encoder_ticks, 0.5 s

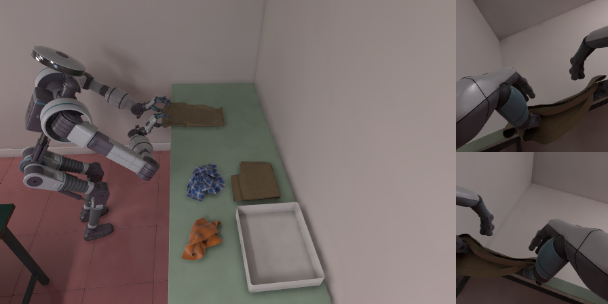R joints 80 26 -96 108 -68 -96 103, 689 49 22, 97 -1 -23, 22 -9 97, 43, tips 22 25 153, 30 88 154, 5 89 154. L joints 65 60 -68 103 -108 -46 168, 744 199 21, 80 -55 -25, -24 9 -97, 44, tips 21 -26 153, 30 -90 155, 6 -91 155. Torso joints 350. Base. Camera 188 -1650 1371, 38 62 -69, 88 -47 6
2955,2344,954,3281,1269,955,3220,43,22,25,153,30,88,154,5,89,154,2787,2730,1277,3224,820,1528,3954,44,21,-26,153,30,-90,155,6,-91,155,350,0,0,2048

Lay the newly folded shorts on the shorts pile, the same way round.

2950,2342,953,3275,1265,954,3224,30,22,31,153,30,81,154,5,81,154,2785,2728,1274,3219,815,1523,3957,28,22,-34,153,30,-81,154,6,-81,155,350,0,0,2048
